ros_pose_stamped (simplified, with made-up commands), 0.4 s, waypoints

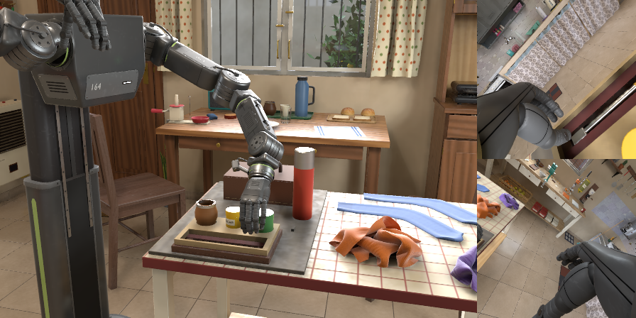R 398 -351 1283, 0 0 -100, 100 0 0, 81, tips 13 -10 103, 18 89 104, 3 90 105, -11 90 102, -24 88 86. L 564 -45 859, 5 -12 -99, -19 97 -12, 20, tips 13 -23 105, 17 -55 105, 4 -55 106, -11 -56 102, -23 -57 92. Base. Camera 1036 -952 1305, -47 84 -26, 88 48 0
right_pose: {position: {x: 0.3983, y: -0.3513, z: 1.2834}, orientation: {x: -0.707, y: -0.707, z: 0.000, w: 0.001}}
right_gripper: {position: 0.0806}
right_thumb: {thumb_x: 0.0125, thumb_y: -0.0104, thumb_z: 0.1033}
right_index: {index_x: 0.0177, index_y: 0.0890, index_z: 0.1043}
right_middle: {middle_x: 0.0033, middle_y: 0.0896, middle_z: 0.1053}
right_ring: {ring_x: -0.0105, ring_y: 0.0899, ring_z: 0.1022}
right_little: {little_x: -0.0237, little_y: 0.0878, little_z: 0.0858}
left_pose: {position: {x: 0.5641, y: -0.0446, z: 0.8585}, orientation: {x: -0.096, y: 0.993, z: -0.061, w: 0.020}}
left_gripper: {position: 0.0198}
left_thumb: {thumb_x: 0.0134, thumb_y: -0.0227, thumb_z: 0.1050}
left_index: {index_x: 0.0173, index_y: -0.0547, index_z: 0.1052}
left_middle: {middle_x: 0.0036, middle_y: -0.0554, middle_z: 0.1056}
left_ring: {ring_x: -0.0107, ring_y: -0.0556, ring_z: 0.1022}
left_little: {little_x: -0.0232, little_y: -0.0572, little_z: 0.0922}
base: {forward: 0.0000, left: 0.0000, turn_left: 0.000}

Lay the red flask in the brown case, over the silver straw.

right_pose: {position: {x: 0.3982, y: -0.3511, z: 1.2834}, orientation: {x: -0.707, y: -0.707, z: 0.000, w: 0.001}}
left_pose: {position: {x: 0.5589, y: -0.0384, z: 0.8871}, orientation: {x: -0.110, y: 0.992, z: -0.062, w: 0.010}}
left_gripper: {position: 0.0418}
left_thumb: {thumb_x: 0.0126, thumb_y: -0.0098, thumb_z: 0.1048}
left_index: {index_x: 0.0173, index_y: -0.0682, index_z: 0.1052}
left_middle: {middle_x: 0.0036, middle_y: -0.0687, middle_z: 0.1053}
left_ring: {ring_x: -0.0107, ring_y: -0.0670, ring_z: 0.1022}
left_little: {little_x: -0.0232, little_y: -0.0689, little_z: 0.0922}
